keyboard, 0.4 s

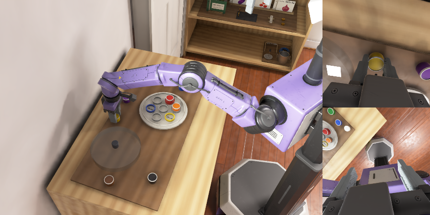R 379 646 1095, 0 100 0, 80 0 60, 94. L -199 1063 881, 0 100 0, 29 0 96, 35. Base. Camera 1096, 0 75 66, 100 0 0

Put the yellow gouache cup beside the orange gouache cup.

L> d30 r46 w1 x5
